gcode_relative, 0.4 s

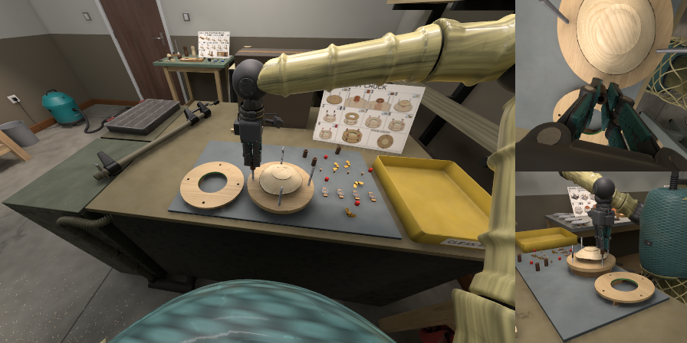R 556 84 164, 1 1 -100, -100 1 -1, 13. Camera 132 11 516, 72 10 -69, 13 -99 0

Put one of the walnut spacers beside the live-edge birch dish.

G91 G1 X-0.1 Y-0.1 Z-42.0 A0.0 B0.0 C0.0 S8.8
